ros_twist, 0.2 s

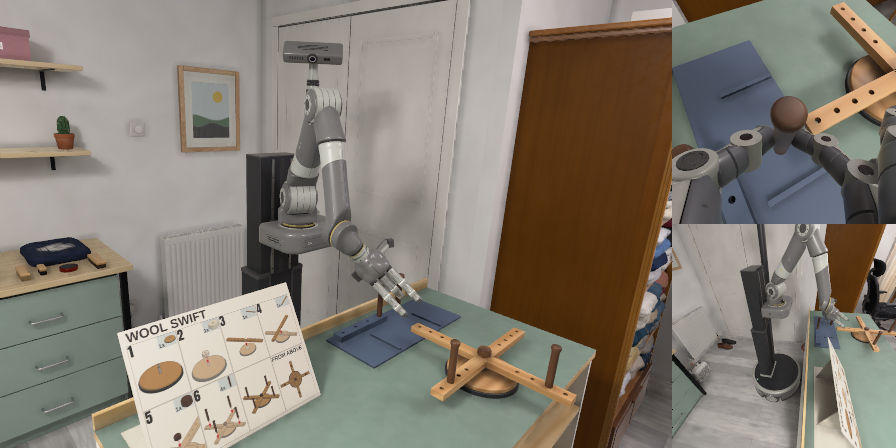R 508 39 166, 35 61 -71, 87 -50 -1, 13, tips 0 -20 175, 30 102 174, 0 16 177, -30 100 174. Base. Camera 1265 -997 710, -69 68 -25, 70 72 4

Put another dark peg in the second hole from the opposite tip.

twist: {linear: {x: 0.208, y: 0.045, z: -0.018}, angular: {x: 0.00, y: 0.01, z: -0.64}}
gripper: {position: 0.000}
thumb: {thumb_x: 0.000, thumb_y: 0.000, thumb_z: 0.000}
index: {index_x: 0.000, index_y: 0.000, index_z: 0.000}
middle: {middle_x: 0.000, middle_y: 0.000, middle_z: 0.000}
ring: {ring_x: 0.000, ring_y: -0.013, ring_z: 0.008}
cmd_vel: {linear: {x: 0.000, y: 0.000}, angular: {z: 0.00}}
